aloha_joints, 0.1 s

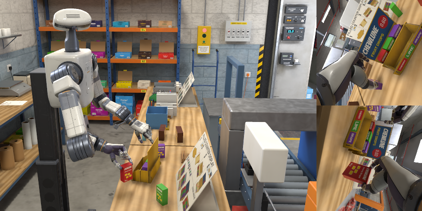R joints 25 42 -105 122 133 95 -141, 328 -181 139, 58 -62 -53, 73 68 0, 34, tips 16 13 124, 15 79 125, 6 45 62, -10 42 56, -22 41 51. L joints 2 37 -49 120 -12 -51 24, 421 109 140, 37 14 -92, -75 63 -21, 51, tips 15 -1 124, 15 -92 126, 6 -43 74, -10 -41 66, -22 -39 60. Torso joints 912. Base. Camera 500 -1611 890, -1 96 -29, 100 1 1
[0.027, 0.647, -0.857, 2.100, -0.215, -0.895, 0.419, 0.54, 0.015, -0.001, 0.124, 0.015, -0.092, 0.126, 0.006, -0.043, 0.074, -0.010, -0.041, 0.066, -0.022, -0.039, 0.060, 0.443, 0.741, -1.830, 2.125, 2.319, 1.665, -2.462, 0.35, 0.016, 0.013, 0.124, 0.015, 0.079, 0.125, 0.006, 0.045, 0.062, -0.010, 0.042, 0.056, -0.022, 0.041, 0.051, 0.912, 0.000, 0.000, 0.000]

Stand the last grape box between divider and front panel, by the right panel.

[0.007, 0.608, -0.749, 2.084, -0.176, -1.012, 0.537, 0.54, 0.016, -0.002, 0.124, 0.015, -0.092, 0.125, 0.006, -0.043, 0.074, -0.010, -0.041, 0.066, -0.021, -0.039, 0.060, 0.472, 0.661, -1.865, 2.176, 2.310, 1.660, -2.584, 0.20, 0.016, 0.022, 0.123, 0.015, 0.071, 0.125, 0.006, 0.044, 0.063, -0.010, 0.042, 0.057, -0.021, 0.041, 0.051, 0.913, 0.000, 0.000, 0.000]
